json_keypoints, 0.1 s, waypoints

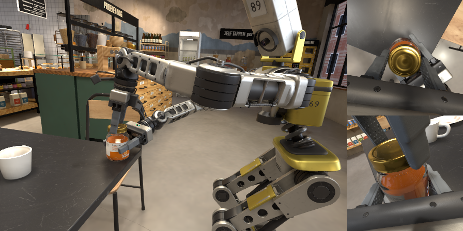R 557 299 43, 43 87 -22, 90 -44 0, 69. L 553 288 107, 19 4 -98, 20 -98 0, 59. Camera 269 824 310, 18 -95 -26, -98 -21 6
{"right": {"points": [504.9, 194.0, 69.6, 516.9, 318.7, 43.5, 596.8, 279.2, 43.4]}, "left": {"points": [529.4, 282.9, 224.3, 560.7, 248.7, 106.7, 544.6, 326.5, 106.6]}}

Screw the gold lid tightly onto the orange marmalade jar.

{"right": {"points": [505.7, 189.8, 71.2, 517.7, 312.7, 44.6, 589.6, 280.2, 44.2]}, "left": {"points": [529.2, 284.0, 220.6, 557.6, 253.3, 102.8, 546.4, 322.0, 102.8]}}
